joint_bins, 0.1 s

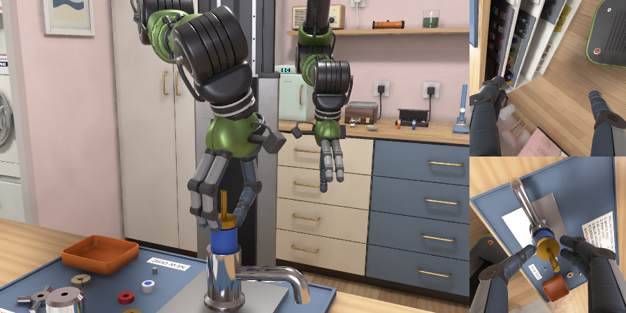R joints -19 45 42 25 -101 62, 663 6 149, 16 -13 -98, 74 -64 21, 38, tips 0 -28 146, 12 27 147, -12 27 147. L joints 0 -39 129 0 -104 0, 254 220 84, 44 0 -90, -90 0 -44, 126, tips 0 75 145, 12 -74 147, -12 -74 147. Torso joints 779. Base. Camera 1268 41 375, -97 -3 -22, -3 100 0

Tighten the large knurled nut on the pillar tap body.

127 132 121 110 120 84 79 128 128 128 128 128 128 128 128 128 128 128 128 128 128 128 255 128 128 128 128 128 128 128 128 128 128 128 128 128
